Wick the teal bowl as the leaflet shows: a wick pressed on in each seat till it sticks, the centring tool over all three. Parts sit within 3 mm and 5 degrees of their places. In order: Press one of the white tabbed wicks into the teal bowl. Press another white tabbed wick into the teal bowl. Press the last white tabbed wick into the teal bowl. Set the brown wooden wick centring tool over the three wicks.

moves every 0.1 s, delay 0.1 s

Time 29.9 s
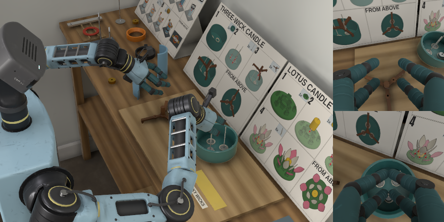C539 R535763563545572553576500435000t519493630i519507630m481508631r481492631e500739459 L495754605575564515520500402028t519522631i519478631m481478631r481522631e380736608

R499506497
R500505498
hold
hold
hold
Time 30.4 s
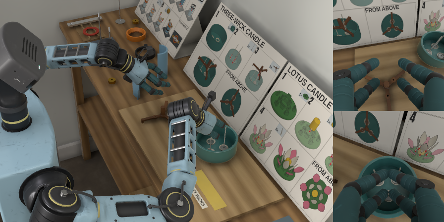C539 R535765562545572552576500435000t519493630i519507630m481508631r481492631e499740459 L495754605575564515520500402028t519522631i519478631m481478631r481522631e380736608

R499500499
hold
hold
hold
Rm500496498r500504498 L502512500500499502500
Rt500499500i500500499m500499499r500501499 L504525502500499504500
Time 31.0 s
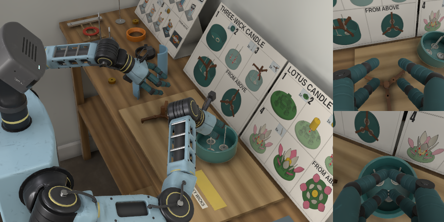C539 R535765562545572552576500435000t519493630i519507630m481508631r481492631e499740459 L495755605575564515520500402028t519522631i519478631m481478631r481522631e380736608

R500497498t500494501i500506500m500505500r500495500 L507537504499498505500
R500495498t500491501i500509501m500508500r500492500 L508542504499498506500
R500487498t500492501i500509501m500508500r500492500 L506541503499498505500
R500481496t500495500 L504538502499498504500
R502477486 L502531501
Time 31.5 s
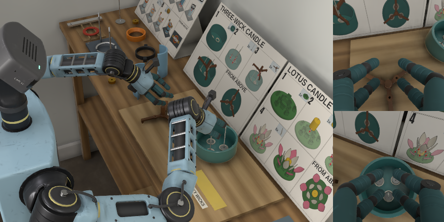C539 R535763562545572553576500435014t519484631i519515631m481515631r481485631e500740459 L498768607570569516522500402028t519522631i519478631m481478631r481522631e383742607

R504476473 L500525500
R506478460500502500500 L500515499
R508479452500504500500 L500508498
R509482445500507500500
R509483441500509501500e506502458
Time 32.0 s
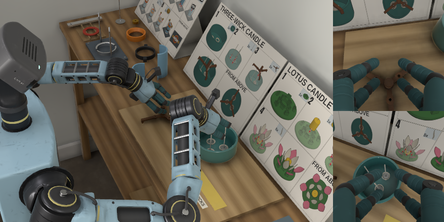C539 R537755551547572552574500433017t519483631i519517631m481517631r481483631e503738451 L498776607569570516523500403028t519522631i519478631m481478631r481522631e384745605

R510485438500512501500
R510485436500513501500 L499499499
R511486435499513500500
R511487435499513500500
R511495435499510500500
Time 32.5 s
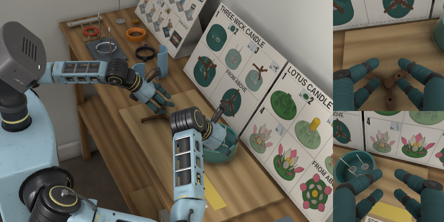C539 R541749528554572545564501423017t519483631i519517631m481517631r481483631e504738434 L498776607569570516523500403028t519522631i519478631m481478631r481522631e384745605

R510503439499507500500
R507506454
R504505472
hold
hold
